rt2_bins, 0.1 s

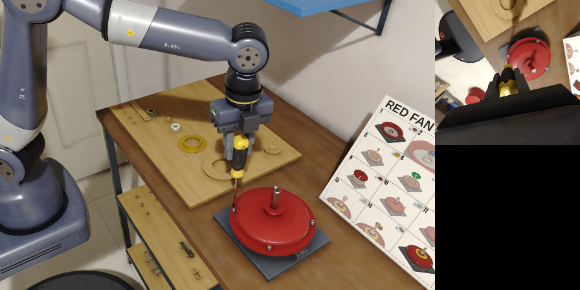R 445 -273 223, 0 0 -100, 98 -20 0, 31. Base. Camera 52 -738 715, 46 63 -62, 82 -57 3

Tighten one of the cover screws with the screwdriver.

0 127 128 128 127 128 174 205 128 128 128
